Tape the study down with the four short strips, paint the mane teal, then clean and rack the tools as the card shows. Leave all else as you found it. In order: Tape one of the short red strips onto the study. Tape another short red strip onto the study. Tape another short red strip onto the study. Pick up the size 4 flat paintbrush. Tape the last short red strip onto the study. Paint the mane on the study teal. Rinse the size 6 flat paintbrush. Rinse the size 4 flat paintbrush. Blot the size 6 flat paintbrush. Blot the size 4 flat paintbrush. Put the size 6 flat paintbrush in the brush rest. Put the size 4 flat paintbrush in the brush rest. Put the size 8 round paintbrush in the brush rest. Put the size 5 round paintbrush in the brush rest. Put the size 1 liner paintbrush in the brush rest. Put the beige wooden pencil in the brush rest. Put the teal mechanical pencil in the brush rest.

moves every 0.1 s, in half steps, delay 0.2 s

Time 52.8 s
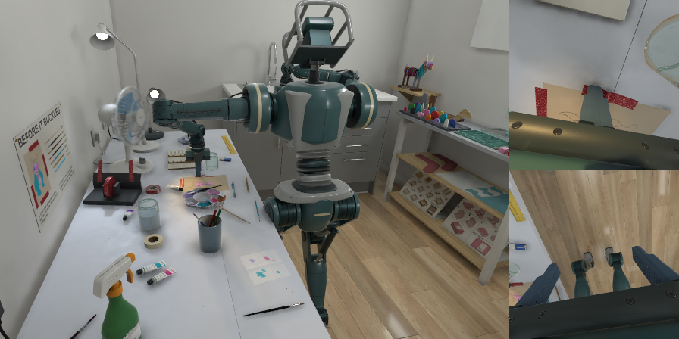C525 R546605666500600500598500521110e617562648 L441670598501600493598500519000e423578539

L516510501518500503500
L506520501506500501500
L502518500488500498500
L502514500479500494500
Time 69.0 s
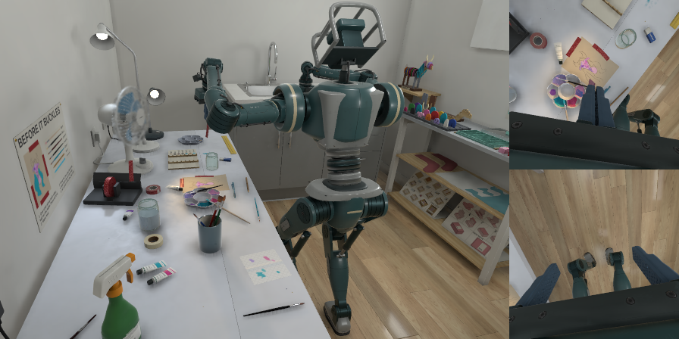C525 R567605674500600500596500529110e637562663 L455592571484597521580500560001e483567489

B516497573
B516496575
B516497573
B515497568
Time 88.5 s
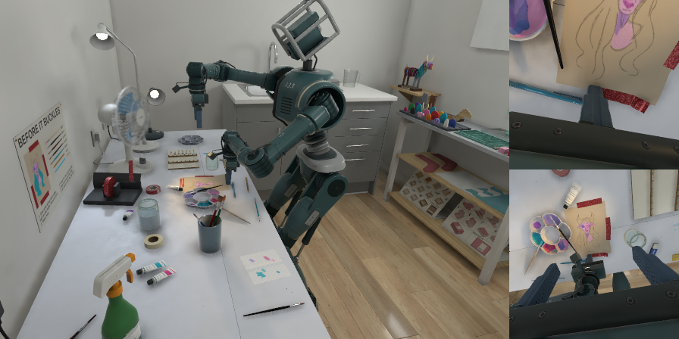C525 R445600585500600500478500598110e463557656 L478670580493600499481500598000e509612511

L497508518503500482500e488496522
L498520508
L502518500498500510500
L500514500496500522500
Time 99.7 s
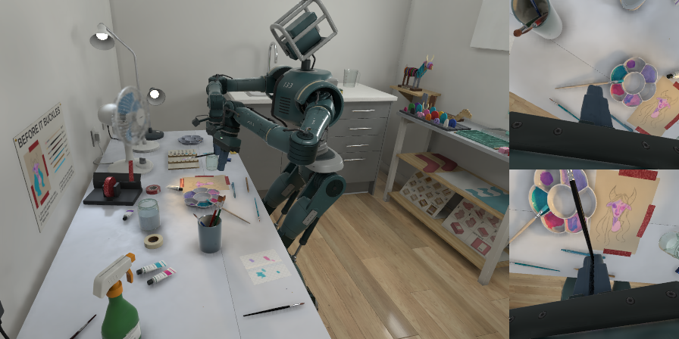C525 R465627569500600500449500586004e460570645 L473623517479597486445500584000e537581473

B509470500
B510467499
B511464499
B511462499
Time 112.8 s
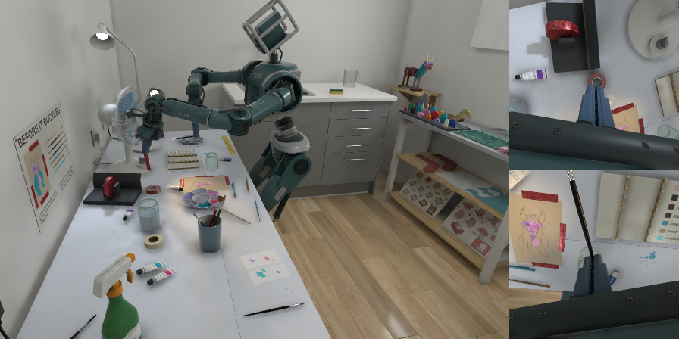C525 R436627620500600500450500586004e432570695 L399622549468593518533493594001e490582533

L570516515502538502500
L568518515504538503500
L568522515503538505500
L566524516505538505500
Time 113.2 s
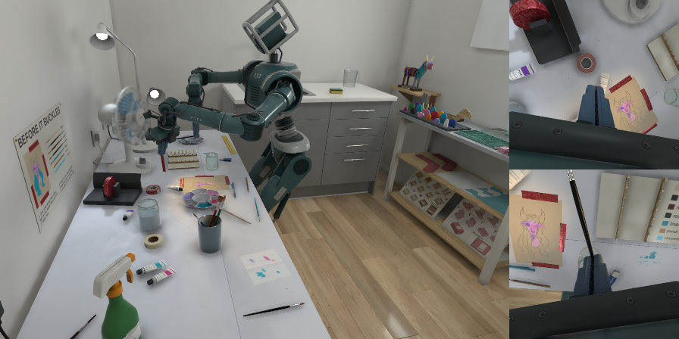C525 R436627620500600500450500586004e432570695 L416625552474592529561493579001e504585525

L566526516505538505500
L567530514505538507500e552494483
L567530514505538507500
L568530515505536507500
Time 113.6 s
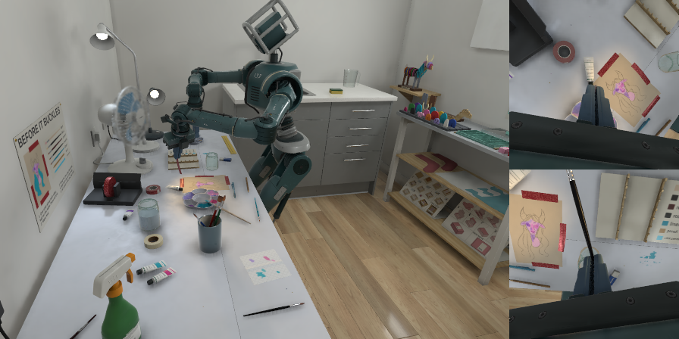C525 R436627620500600500450500586004e432570695 L430631555479590538581494559001e516585521

L566530516505536507500
L567530514505538507500
L567530514505538507500
L563528514505534507500
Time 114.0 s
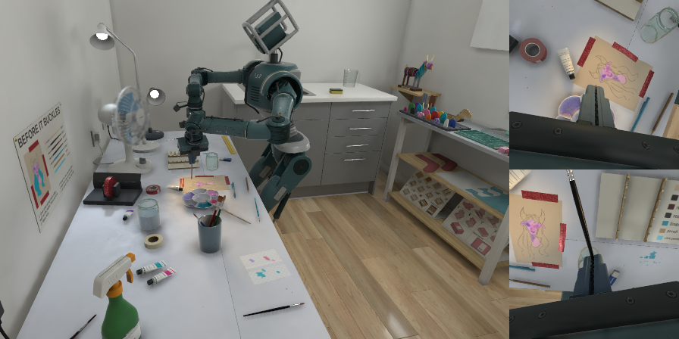C525 R436627620500600500450500586004e432570695 L445637559485588546594498535001e527584519

L539518509504522503500
L514506503
hold
L500500500500500500500
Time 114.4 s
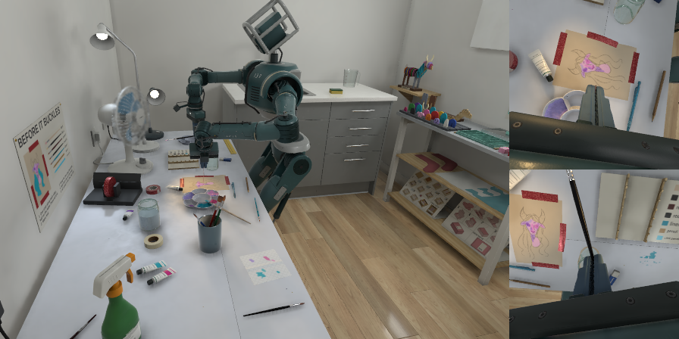C525 R436627620500600500450500586004e432570695 L453641561491586550598500519001e532583519

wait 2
L514514501502500500500
L526530503
L526534503502500500500
L516530503
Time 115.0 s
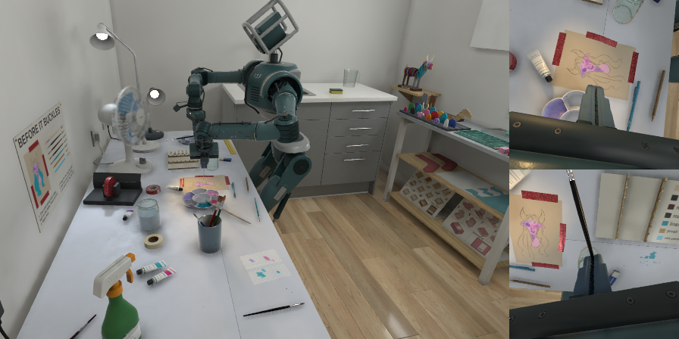C525 R436627620500600500450500586004e432570695 L455643561491586550598500519001e534582518

L510528502
L510526502
L514524503
L520520504
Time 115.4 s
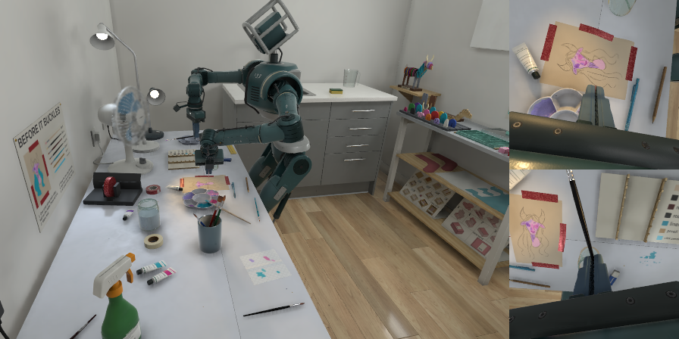C525 R436627620500600500450500586004e432570695 L459649561490586551598500519001e535582519

L523518506
L521516506
L516512503
hold
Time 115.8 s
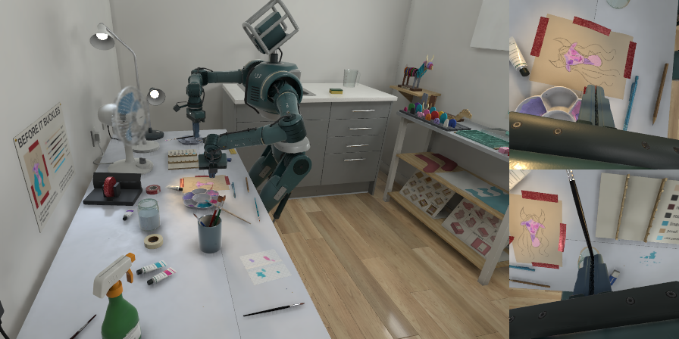C525 R436627620500600500450500586004e432570695 L463653562490586551598500519001e538581518

hold
hold
L509508504
L521516506
L525524507
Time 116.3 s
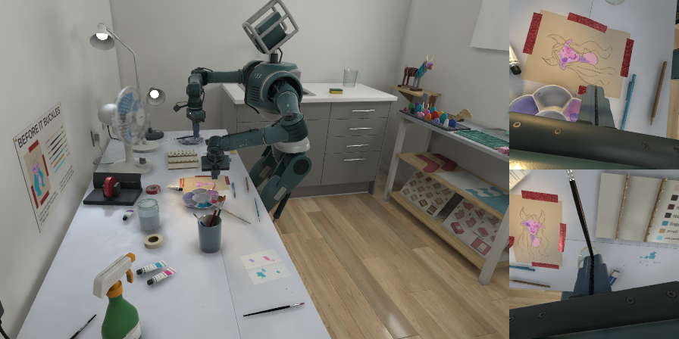C525 R436627620500600500450500586004e432570695 L464655563490586551598500519001e539581518

L521524506498500500500
L519526506
L520526504
L520526504
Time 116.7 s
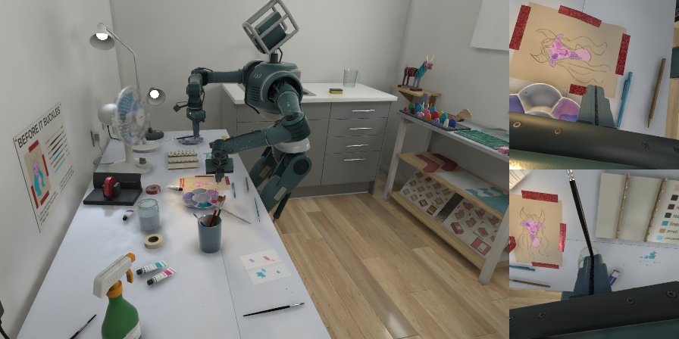C525 R436627620500600500450500586004e432570695 L469659564490586550598500519001e540580518

L516524503
L510516502
hold
hold
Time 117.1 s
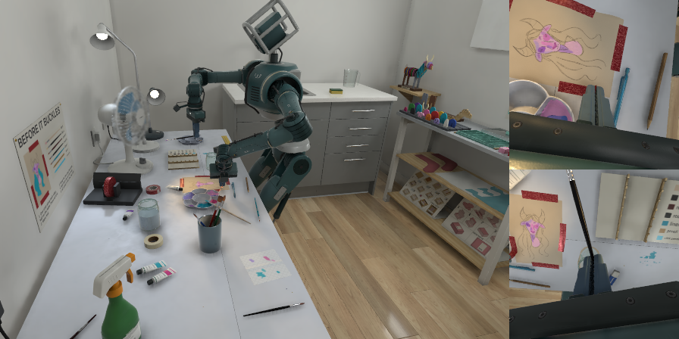C525 R436627620500600500450500586004e432570695 L473665565490586550598500519001e541581519

hold
L500498500500500500519
hold
hold
hold
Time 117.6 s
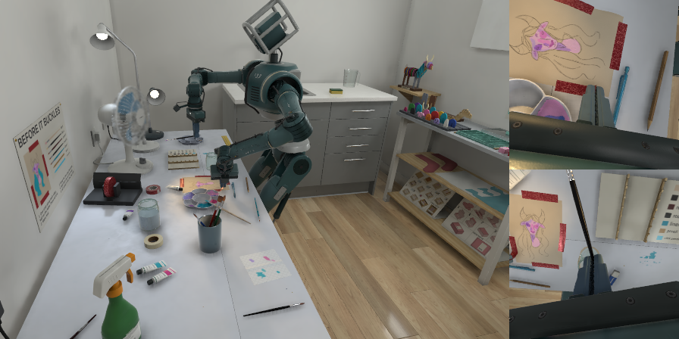C525 R436627620500600500450500586004e432570695 L473665565490586550598500519007e541581519

hold
hold
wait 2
L506506501494500499500
L516512503484500497500
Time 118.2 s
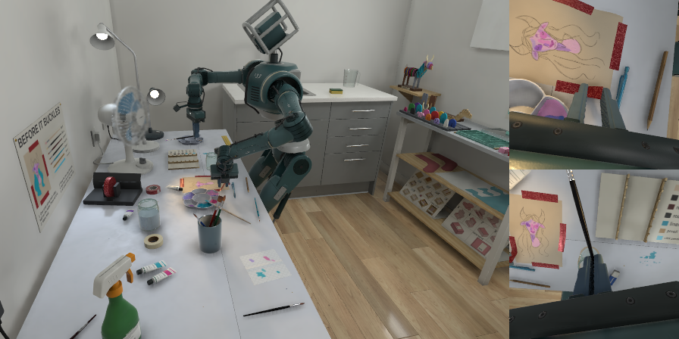C525 R436627620500600500450500586004e432570695 L473665565490586550598500519020e541581519

L524512504474500495500
L526508505469500494500
L524496504467500494500
L520478504467500494500
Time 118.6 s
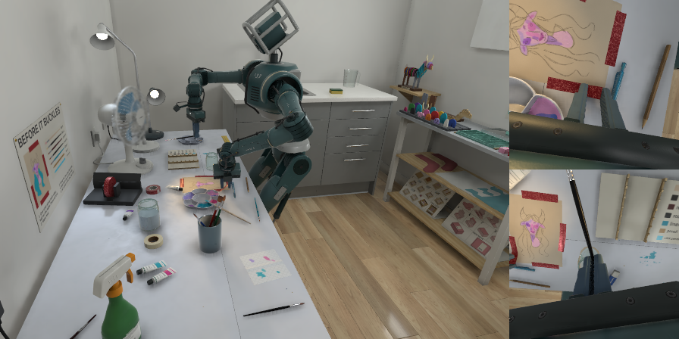C525 R436627620500600500450500586004e432570695 L477667566493593536598500519020e542580518

L498466498469500494500
L467462492471500495500
L437468488472500495500
L417474485474500495500e418548513
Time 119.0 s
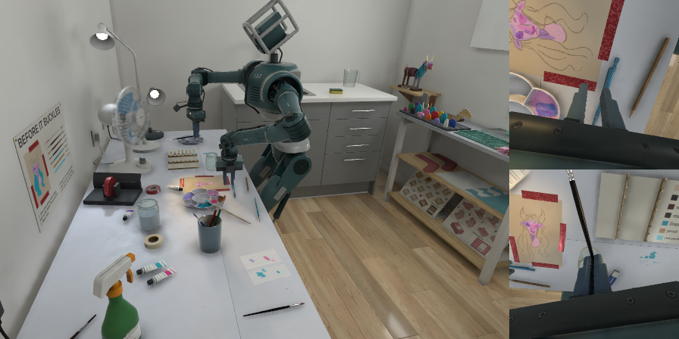C525 R436627620500600500450500586004e432570695 L476661566497599514598500519020e538583519

L427484487480500496500e426536515
L463492493e460514509
hold
L500500498500500500500
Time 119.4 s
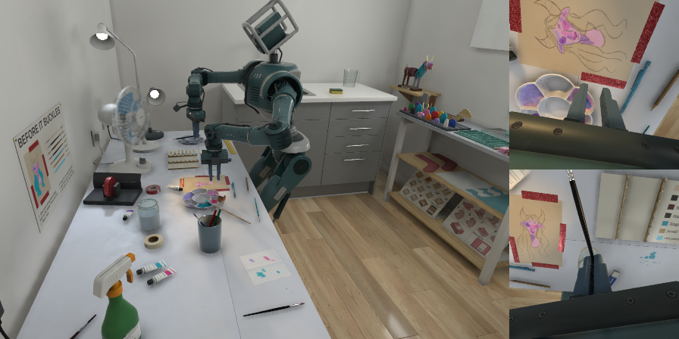C525 R436627620500600500450500586004e432570695 L463657563500600500598500519020e525590521

hold
hold
hold
hold
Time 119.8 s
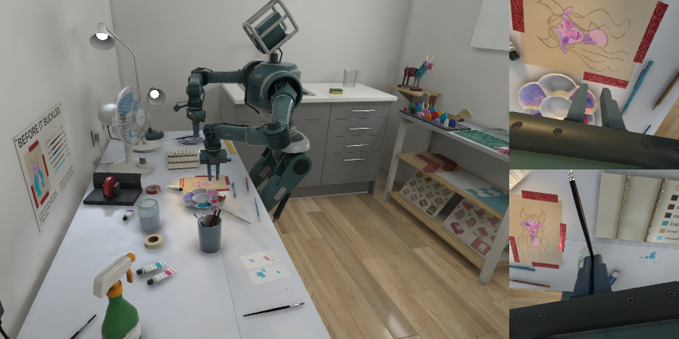C525 R436627620500600500450500586004e432570695 L463657563500600500598500519020e524590521

L502502500
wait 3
L492520499498500500480
L484538497
L480546498498500500500
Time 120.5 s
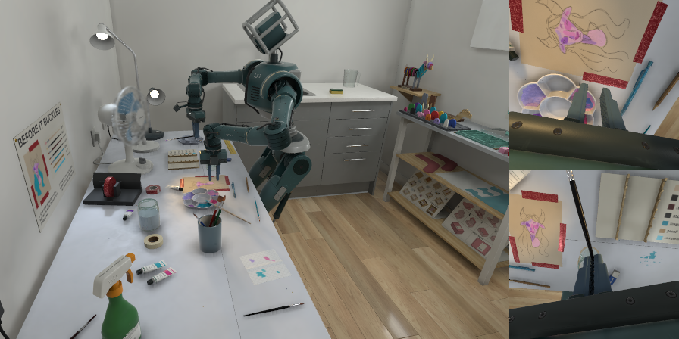C525 R436627620500600500450500586004e432570695 L463657563500600500598500519020e524591521

L482540499498500500500
L490534500
L496526499
L498522500
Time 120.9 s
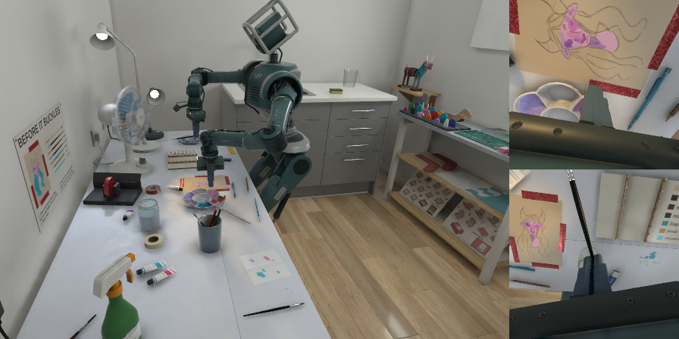C525 R436627620500600500450500586004e432570695 L460665563501600499598500519000e521595523

L500518500
L500512500
hold
hold
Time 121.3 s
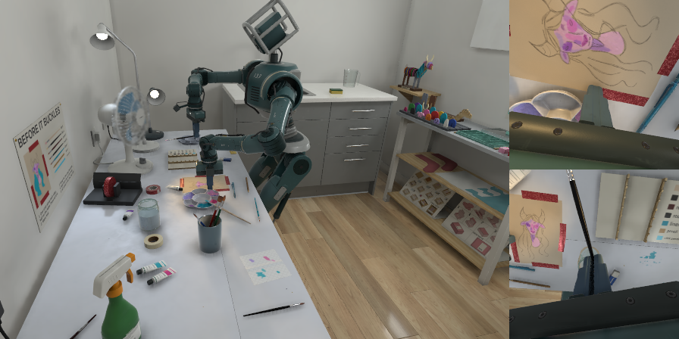C525 R436627620500600500449500586004e432570695 L459670563500600498598500519000e520596524

L500512500498500500500
L500514500
L500516500510500502500
L500514500520500502500
L500502500516500503500
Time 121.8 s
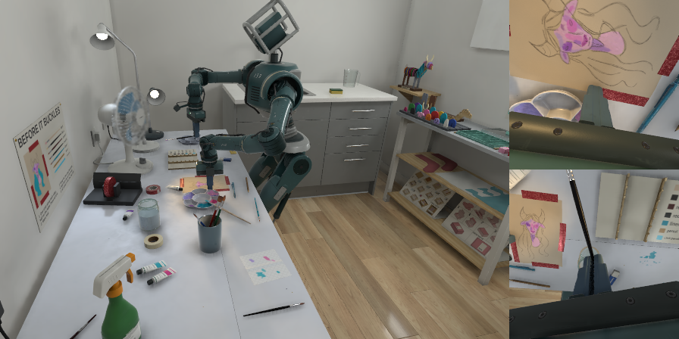C525 R436627620500600500450500586004e432570695 L459670563500600498598500519000e521596524

L502494500506500501500
L514492503490500498500
L522494504478500496500
L516508503482500497500
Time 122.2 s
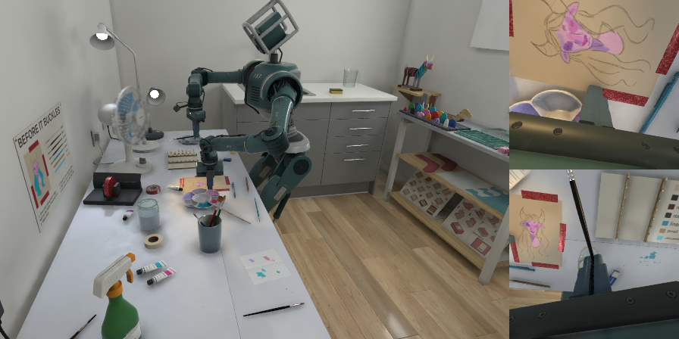C525 R436628620500600500450500586004e432570695 L459670563499600507598500518000e523595523

L506520501494500499500
L502518500512500502500
L502514500522500504500
L502504500518500501500
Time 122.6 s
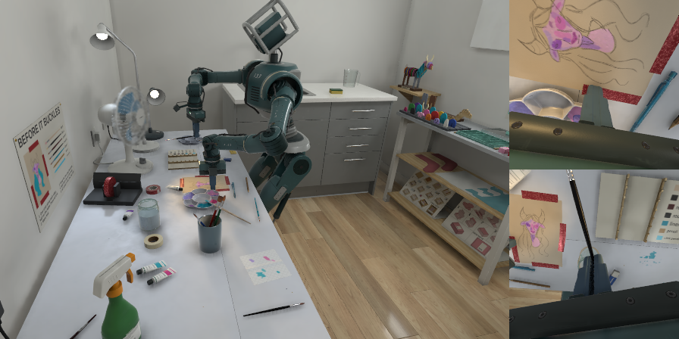C525 R436627620500600500450500586004e432570695 L462670563500600497598500518000e523595523

L504494501506500499500
L514492503490500498500
L522496504478500496500
L516510503482500497500
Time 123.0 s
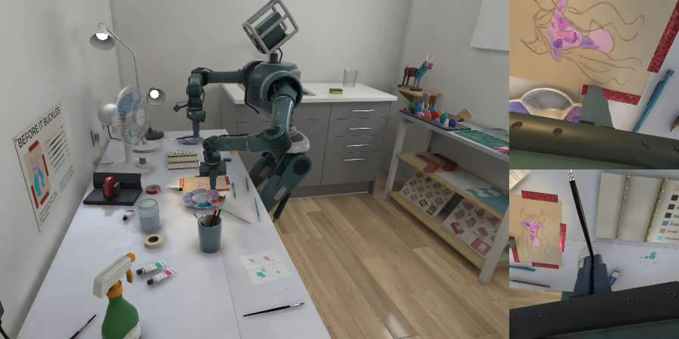C525 R436627620500600500450500586004e432570695 L463670563499600507598500518000e525594522

L506520501496500499500
L502518500512500502500
L502514500522500502500
L502504500518500501500
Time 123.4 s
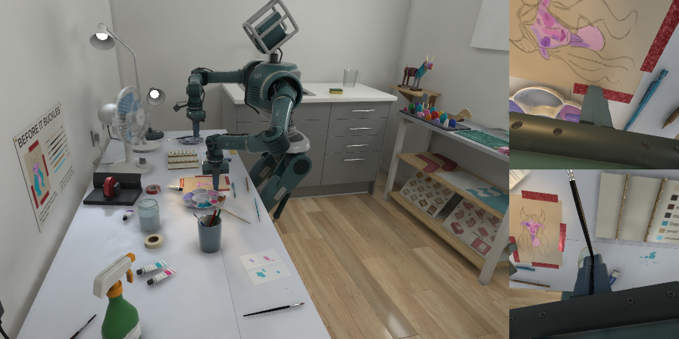C525 R436627620500600500450500586004e432570695 L465670564500600498598501518000e525595523

L504494499506500501500
L514492501490500498500
L522496504478500496500
L515510505482500497500
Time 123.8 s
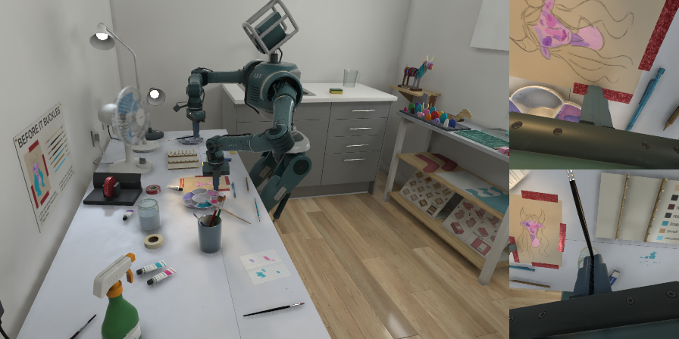C525 R436627620500600500450500586004e432570695 L466669564499600506598500518000e527593522

L506522501496500499500
L502518498512500500500
L502514498522500502500
L502504498518500501500
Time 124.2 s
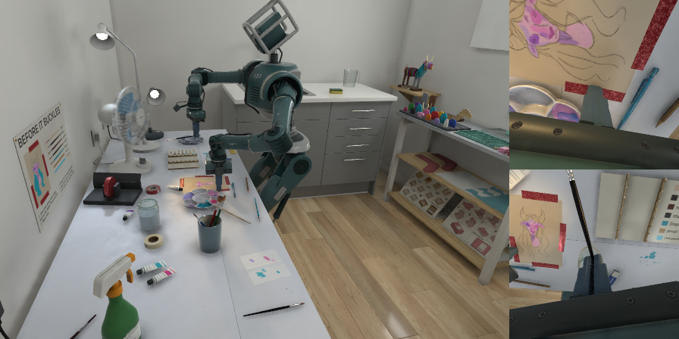C525 R436627620500600500450500586004e432570695 L469670565500600498598501518000e527594522

L504494499506500501500
L514492501488500498500
L522496504478500496500
L515510505484500497500
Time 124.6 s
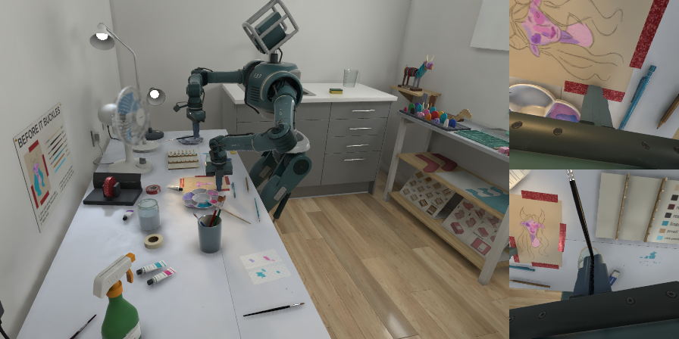C525 R436627620500600500450500586004e432570695 L469669564499600506598500518000e529592521

L506522501
L500518498510500502500
L500514498522500502500
L500504498518498501500
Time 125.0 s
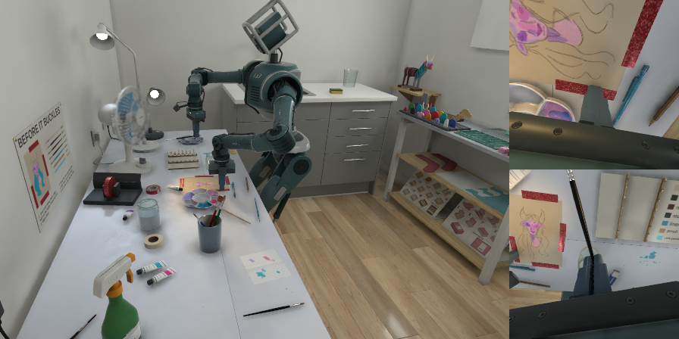C525 R436627620500600500450500586004e432570695 L472670565500600497598501518000e529593521

L504494499
L514492501490500498500
L522496504478500496500
L515510505482500497500
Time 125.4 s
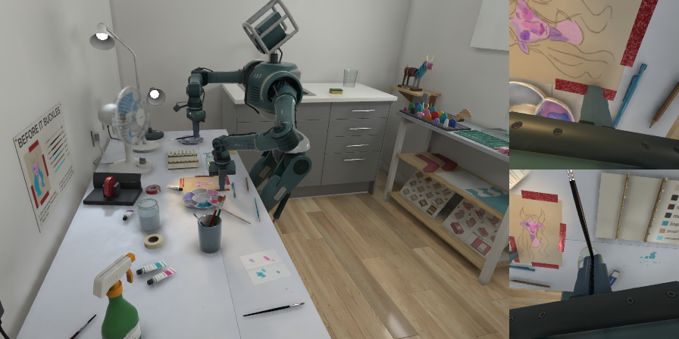C525 R436627620500600500450500586004e432570695 L473669565499600506598500519000e532591521

L504522501494500499500
L500518498512500502500
L500514498522500504500
L500504498518500503500
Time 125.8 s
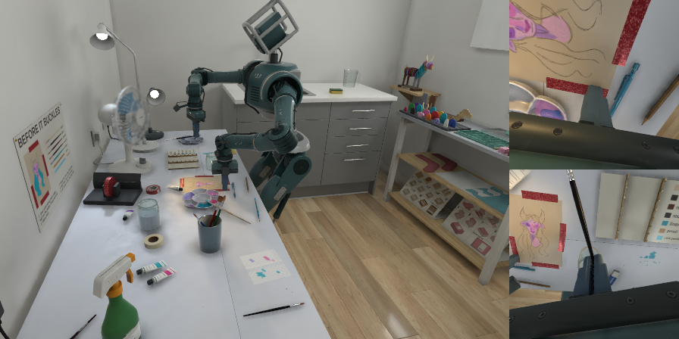C525 R436627620500600500450500586004e432570695 L475670566500600498598500519000e531592521

L504494499506500501500
L514492501491500496500
L522496504478500496500
L516510503482500497500
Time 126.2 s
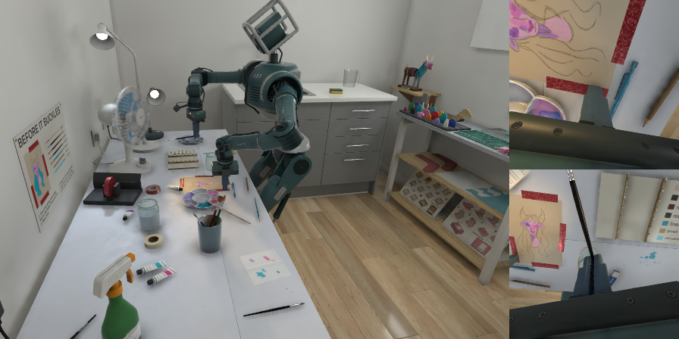C525 R436627620500600500450500586004e432570695 L476669565499600506598500519000e533589520

L506522501494500499500
L500518500512500502500
L500516500522500504500
L500516500518500501500
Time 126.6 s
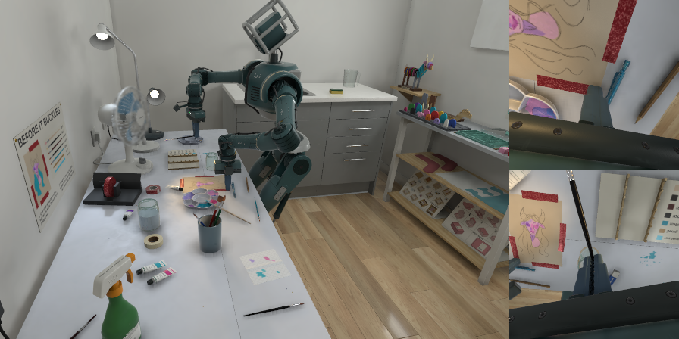C525 R436627620500600500450500586004e432570695 L478670566500600497598500519000e533591521

hold
hold
L500516500502500500500
hold
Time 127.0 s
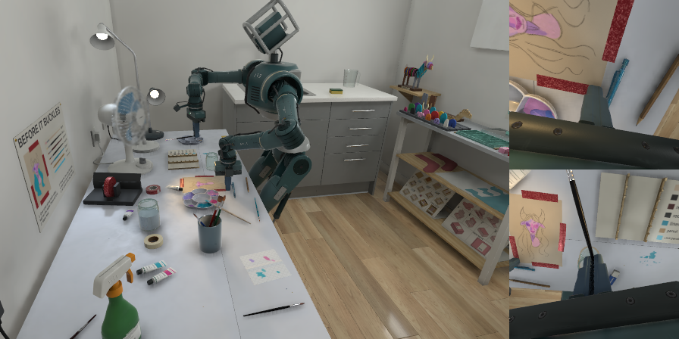C525 R436627620500600500450500586004e432570695 L478670566499600507598500519000e535588520

hold
L500500500500500498520
L500482500
L500454498494498499500
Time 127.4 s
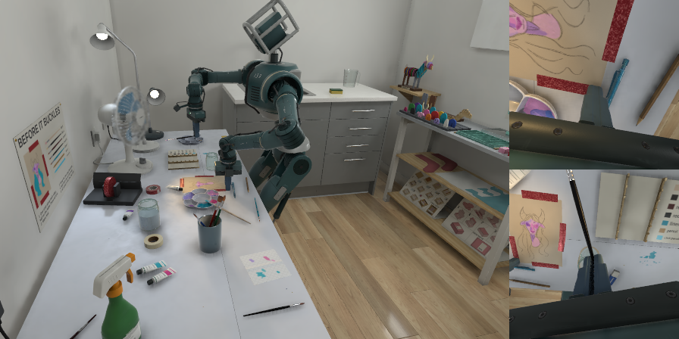C525 R436627620500600500450500586004e432570695 L478670566498600507598500519000e535588520

L502436488489496502500
L512448459497486508500
L525472431510476512500
L532484414517470515500
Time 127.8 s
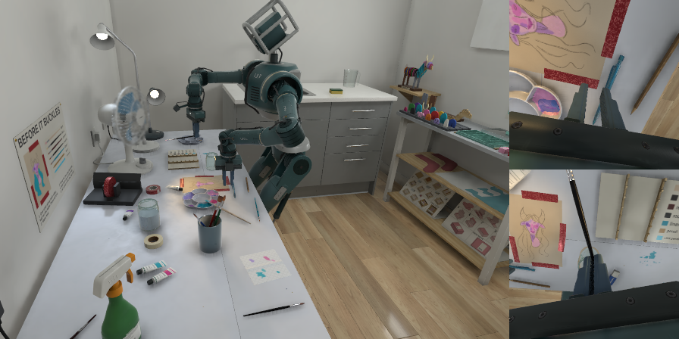C525 R436627620500600500450500586004e432570695 L478660564498600502598502521020e539582519

L533488409521468518500
L532490406523468519500e569406521
L532488402525468517500
L530488402525466517500
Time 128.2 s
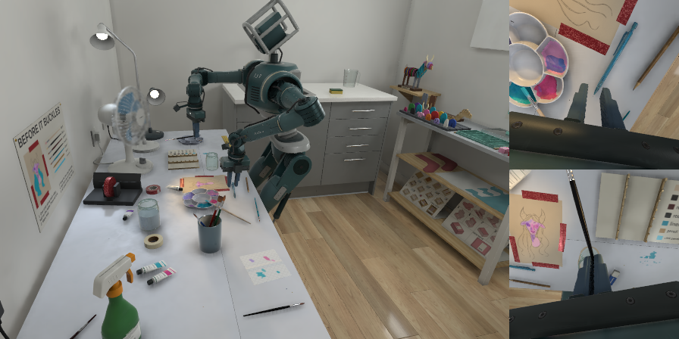C525 R436627620500600500449500586004e432570695 L486657546485598513590508542020e555559521

L532488402525466517500
L530486404527468517500
L530486404529470518500
L532486404530472516500
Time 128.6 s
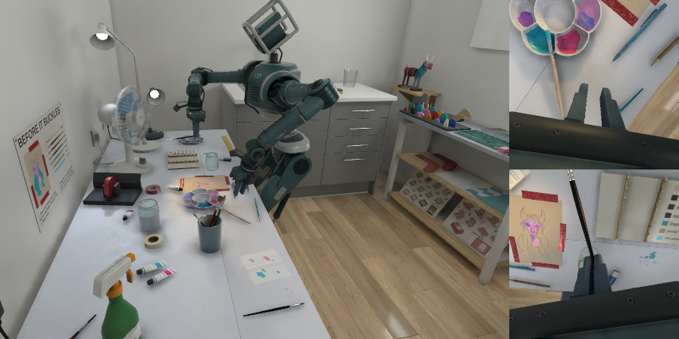C525 R436627620500600500450500586004e432570695 L493654524469592524576509565020e564552525

L529486412528474513500
L516490446519484508500
L506498481
hold
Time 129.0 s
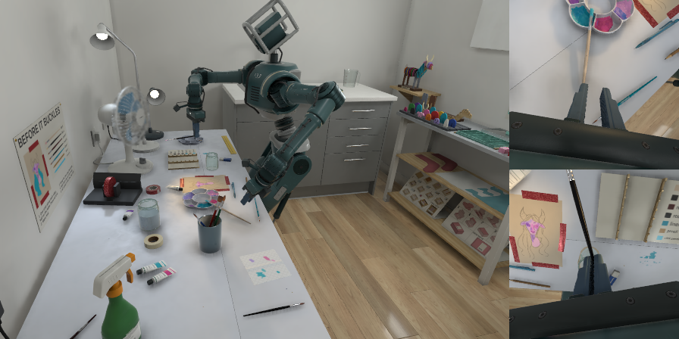C525 R436627620500600500450500586004e432570695 L500652505455583534561501579020e567557525

hold
hold
hold
L475512514500498500500
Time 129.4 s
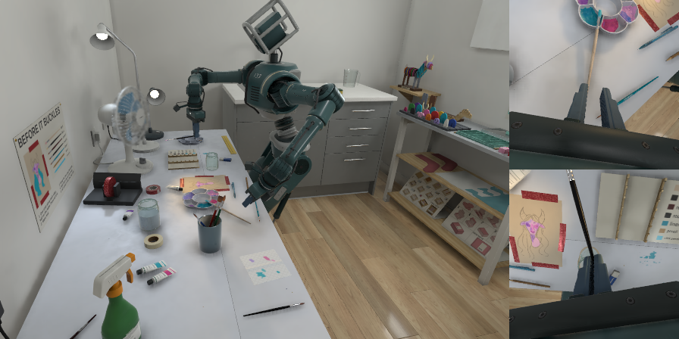C525 R436627620500600500450500586004e432570695 L500652504454582535560500580020e566557525

L452526528500496500500
L440534536
L443534534500498500500
L443532534500498500500
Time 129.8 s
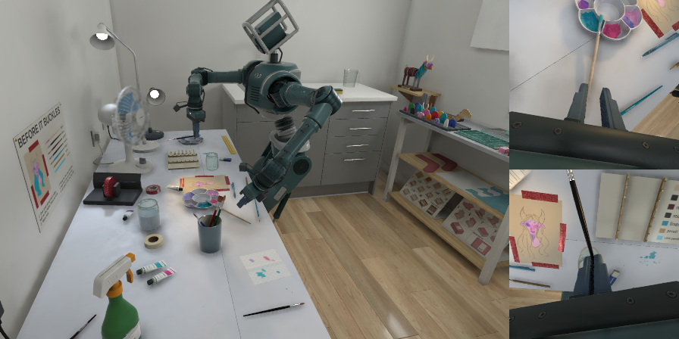C525 R436627620500600500450500586004e432570695 L492656509454582534559500581020e563560523

L445532533
L456530528500498500500
L467528522
L479526514
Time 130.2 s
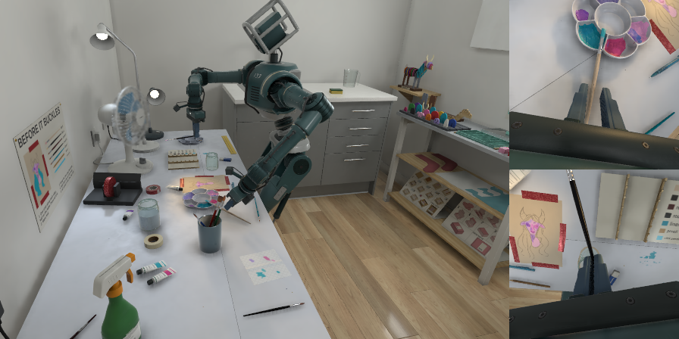C525 R436627620500600500450500586004e432570695 L481663516453582533558500582020e556565520

L484524509
L491514506
hold
hold
